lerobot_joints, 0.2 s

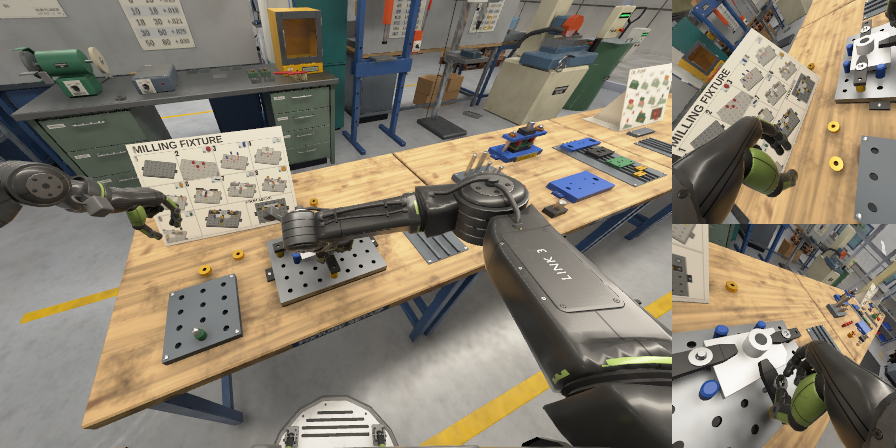R joints 86 6 -102 96 54 -101 126, 472 8 76, 1 -1 -100, 82 -57 1, 10, tips 17 28 107, 18 62 109, 6 44 68, -10 42 60, -22 41 54. L joints 113 79 -116 98 99 -49 -9, 488 403 162, -1 0 -100, -91 42 0, 29, tips 15 -25 124, 23 -69 125, 6 -69 126, -10 -40 66, -21 -39 60. Torso joints 460. Base. Head -1 46. Camera 104 2 570, 69 -1 -72, -2 -100 0
{"right_j1.pos": 86.2, "right_j2.pos": 5.9, "right_j3.pos": -102.1, "right_j4.pos": 95.8, "right_j5.pos": 54.3, "right_j6.pos": -100.6, "right_j7.pos": 126.4, "right_grip.pos": 10, "right_thumb_x.pos": 17.2, "right_thumb_y.pos": 28.4, "right_thumb_z.pos": 107.1, "right_index_x.pos": 17.7, "right_index_y.pos": 62.4, "right_index_z.pos": 108.6, "right_middle_x.pos": 6.4, "right_middle_y.pos": 44.0, "right_middle_z.pos": 67.7, "right_ring_x.pos": -9.7, "right_ring_y.pos": 41.8, "right_ring_z.pos": 60.1, "right_little_x.pos": -21.6, "right_little_y.pos": 40.7, "right_little_z.pos": 54.5, "left_j1.pos": 112.7, "left_j2.pos": 79.5, "left_j3.pos": -116.1, "left_j4.pos": 98.2, "left_j5.pos": 99.2, "left_j6.pos": -49.3, "left_j7.pos": -9.2, "left_grip.pos": 30, "left_thumb_x.pos": 15.1, "left_thumb_y.pos": -24.9, "left_thumb_z.pos": 124.1, "left_index_x.pos": 23.5, "left_index_y.pos": -68.7, "left_index_z.pos": 125.1, "left_middle_x.pos": 6.4, "left_middle_y.pos": -69.2, "left_middle_z.pos": 125.5, "left_ring_x.pos": -9.7, "left_ring_y.pos": -40.1, "left_ring_z.pos": 65.7, "left_little_x.pos": -21.4, "left_little_y.pos": -39.0, "left_little_z.pos": 59.8, "t1.pos": 460.3, "forward.pos": 0.0, "left.pos": 0.0, "turn_left.pos": 0.0, "pan.pos": -1.0, "tilt.pos": 46.1}

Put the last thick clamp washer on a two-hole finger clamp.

{"right_j1.pos": 85.8, "right_j2.pos": 5.8, "right_j3.pos": -102.3, "right_j4.pos": 95.5, "right_j5.pos": 54.0, "right_j6.pos": -100.4, "right_j7.pos": 126.4, "right_grip.pos": 7, "right_thumb_x.pos": 16.3, "right_thumb_y.pos": 29.5, "right_thumb_z.pos": 105.2, "right_index_x.pos": 18.6, "right_index_y.pos": 57.6, "right_index_z.pos": 105.8, "right_middle_x.pos": 6.4, "right_middle_y.pos": 44.0, "right_middle_z.pos": 67.8, "right_ring_x.pos": -9.7, "right_ring_y.pos": 41.0, "right_ring_z.pos": 60.9, "right_little_x.pos": -21.5, "right_little_y.pos": 39.9, "right_little_z.pos": 54.4, "left_j1.pos": 112.7, "left_j2.pos": 79.4, "left_j3.pos": -116.1, "left_j4.pos": 98.2, "left_j5.pos": 99.2, "left_j6.pos": -49.3, "left_j7.pos": -9.2, "left_grip.pos": 30, "left_thumb_x.pos": 15.2, "left_thumb_y.pos": -24.9, "left_thumb_z.pos": 124.1, "left_index_x.pos": 23.5, "left_index_y.pos": -69.2, "left_index_z.pos": 125.1, "left_middle_x.pos": 6.4, "left_middle_y.pos": -69.1, "left_middle_z.pos": 125.5, "left_ring_x.pos": -9.7, "left_ring_y.pos": -40.0, "left_ring_z.pos": 65.8, "left_little_x.pos": -21.2, "left_little_y.pos": -39.0, "left_little_z.pos": 59.9, "t1.pos": 460.3, "forward.pos": 0.0, "left.pos": 0.0, "turn_left.pos": 0.0, "pan.pos": -1.0, "tilt.pos": 46.1}
